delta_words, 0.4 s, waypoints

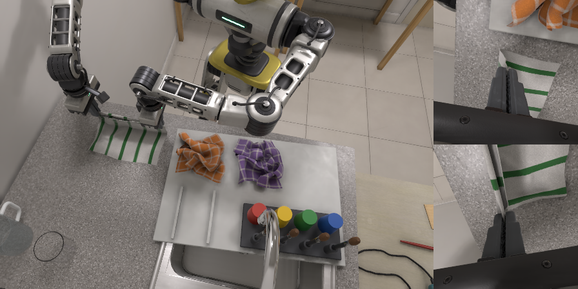R -359 748 499, 1 100 6, -20 6 -98, 3. L -154 747 457, 1 100 5, -20 5 -98, 2. Base. Camera 1011, 3 89 46, 100 -3 0

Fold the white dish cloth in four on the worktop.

R left 6 down 10 near 17 tipaway 4 close 3 L left 5 down 11 near 17 tipaway 4 tipright 1 close 2
